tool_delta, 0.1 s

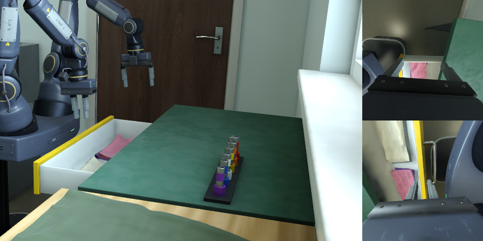R -316 395 1532, 10 99 -2, -97 11 22, 25. L -149 328 1833, 14 99 -3, 97 -14 -22, 99. Base. Camera 1206, 2 25 97, 100 -6 0

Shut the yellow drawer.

R506519500498500500503 L527505494502500500505 B500500500
